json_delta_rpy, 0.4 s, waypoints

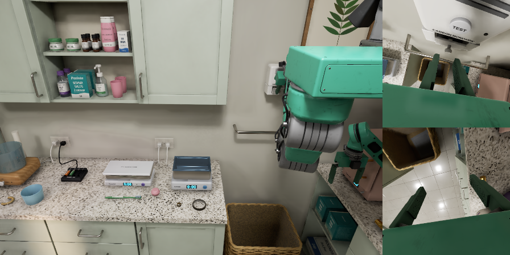R 330 -141 981, 0 0 -100, 0 -100 0, 104. L 639 100 1292, 57 1 -82, 1 -100 0, 30. Base. Camera -558 530 1668, 90 2 -44, 2 -100 0

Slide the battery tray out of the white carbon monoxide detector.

{"right": {"position": {"x": 0.1, "y": 0.0, "z": 0.1}}, "left": {"position": {"x": 24.7, "y": 1.5, "z": -10.7}, "rotation": {"roll": 0.0, "pitch": -0.2, "yaw": 0.0}}}
